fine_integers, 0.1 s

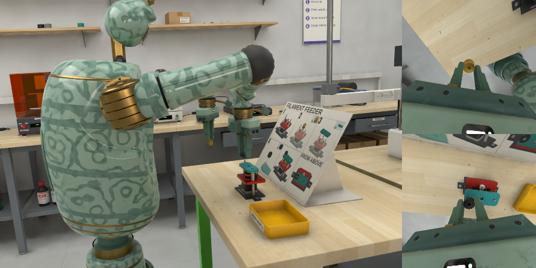R 454 -5 978, 0 0 -100, 30 -95 0, 24. L 401 220 998, 0 0 -100, -68 -74 0, 25. Base. Camera 21 -1025 1262, 26 95 -19, 96 -28 -6
45382,-518,97817,-31007,-4804,-63,2413,40111,22006,99833,-29266,11380,-7,2507,0,0,0

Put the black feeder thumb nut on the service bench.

44123,-2060,98616,-31015,-4799,-42,16,40107,22000,99871,-29265,11378,-9,88,2,-1,0
